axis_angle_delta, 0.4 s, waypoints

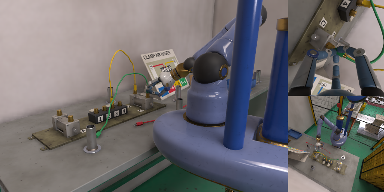R 436 -250 109, 80 19 -56, 58 -3 82, 6, tips 0 -7 140, 13 4 143, -10 6 143. Base. Camera -154 749 428, 51 -81 -29, -85 -53 -1

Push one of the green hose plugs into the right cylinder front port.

position: 0.3 0.2 1.6; rotation: -0.77 0.25 0.59 4.7; gripper: 3.5; thumb: 0.0 -1.9 0.7; index: 1.0 0.9 0.4; middle: -1.3 0.7 0.4
base: 0.0 0.0 0.0
